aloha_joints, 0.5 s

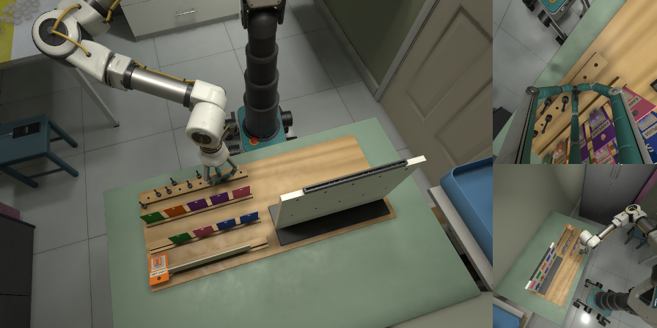R joints 66 53 -97 119 64 -75 52, 459 -209 36, 0 0 -100, 95 31 0, 11, tips 0 -10 199, 10 6 199, -11 7 199. Torso joints 455. Base. Camera 851 -149 889, -44 3 -90, 13 99 -4
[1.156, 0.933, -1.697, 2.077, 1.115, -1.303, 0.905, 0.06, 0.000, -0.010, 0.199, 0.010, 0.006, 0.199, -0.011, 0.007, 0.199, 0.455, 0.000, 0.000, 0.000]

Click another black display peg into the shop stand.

[1.182, 0.949, -1.700, 2.110, 1.114, -1.311, 0.920, 0.00, 0.000, -0.003, 0.197, 0.000, 0.000, 0.195, -0.002, 0.002, 0.195, 0.456, 0.000, 0.000, 0.000]
